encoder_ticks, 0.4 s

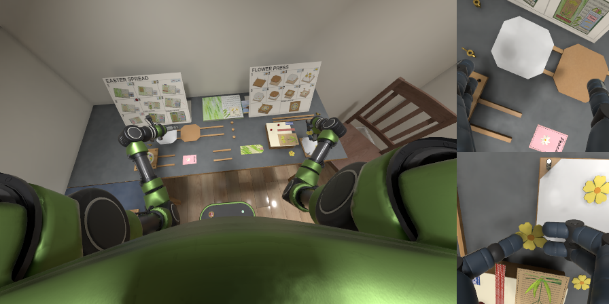R joints 40 10 91 31 -64 123, 527 -531 65, 14 -17 -98, -98 -17 -11, 20, tips 0 -19 129, 12 18 130, -12 18 130. L joints 21 0 111 45 -85 85, 558 309 132, 47 9 -88, 33 -94 8, 126, tips 0 75 145, 12 -74 147, -12 -74 147. Torso joints 668. Base. Camera 93 -6 851, 41 -3 -91, -9 -100 0
2498,2164,3081,2396,1321,3443,20,0,-19,129,12,18,130,-12,18,130,2288,2052,3307,2562,1086,3020,126,0,75,145,12,-74,147,-12,-74,147,668,0,0,2048

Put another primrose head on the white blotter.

2516,2183,3049,2285,1346,3687,5,0,-17,128,12,16,130,-12,16,130,2288,2052,3307,2562,1086,3020,126,0,75,145,12,-74,147,-12,-74,147,668,0,0,2048
